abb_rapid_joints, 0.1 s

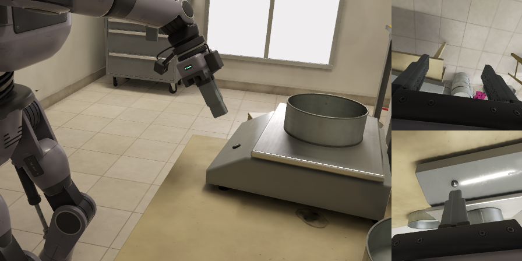R joints 93 16 -105 83 -116 69 -98, 579 -77 134, 51 -6 -86, 12 99 0, 0. L joints 100 37 -85 113 -78 97 -103, 378 141 243, 0 0 -100, 0 100 0, 94. Torso joints 367. Camera 703 -915 424, -18 91 -37, 97 22 6
T_ROB_R: MoveAbsJ [93.4,15.6,-105.0,82.6,-116.0,69.5,-97.7], vmax, fine, tool0;
T_ROB_R: g_MoveTo 0.0;
T_ROB_L: MoveAbsJ [99.8,37.1,-84.7,113.1,-78.4,97.1,-102.9], vmax, fine, tool0;
T_ROB_L: g_MoveTo 94.0;
Set_torso [367.0];

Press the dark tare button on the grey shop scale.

T_ROB_R: MoveAbsJ [91.2,14.8,-105.8,78.4,-116.9,66.7,-99.6], vmax, fine, tool0;
T_ROB_R: g_MoveTo 0.1;
